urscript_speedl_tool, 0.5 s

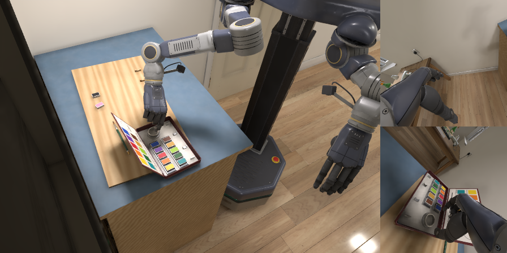R -68 792 680, -24 96 -10, 37 0 -93, 32, tips 15 15 124, 15 80 126, 6 45 68, -10 41 60, -22 40 54. L 402 630 408, 0 100 0, 51 0 86, 96, tips 15 12 123, 21 -106 124, 4 -106 125, -13 -107 122, -28 -104 102. Base. Camera 877, 6 76 64, 100 -8 0

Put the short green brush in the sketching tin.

speedl(in_tool([-0.013, 0.000, -0.045, 0.00, 0.00, 0.00]), a=5) # right
rq_move(169) # right
set_thumb([0.000, 0.000, 0.000]) # right
set_index([0.000, 0.000, 0.000]) # right
set_middle([0.000, -0.003, 0.010]) # right
set_ring([0.000, 0.000, 0.005]) # right
set_little([-0.002, 0.001, 0.002]) # right
speedl(in_tool([0.000, 0.000, 0.000, 0.00, 0.00, 0.00]), a=5) # left
rq_move(0) # left
set_thumb([0.000, 0.000, 0.000]) # left
set_index([0.000, 0.000, 0.000]) # left
set_middle([0.000, 0.000, 0.000]) # left
set_ring([0.000, 0.000, 0.000]) # left
set_little([0.000, 0.000, 0.000]) # left
set_base([0.000, 0.000, 0.000])
